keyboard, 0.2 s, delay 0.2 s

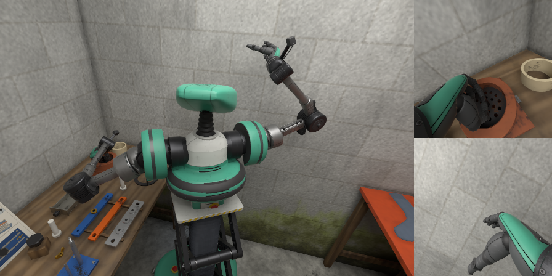R 221 99 954, -67 -25 70, 73 -3 68, 96, tips 15 -12 123, 21 106 124, 4 106 125, -13 107 122, -28 104 102. L -584 784 1019, 3 96 28, 97 4 -23, 2, tips 18 -33 107, 19 -56 110, 6 -45 63, -10 -42 56, -22 -42 51. Base. Camera 871, 3 51 86, 100 -5 0

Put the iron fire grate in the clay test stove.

L> f4 x2
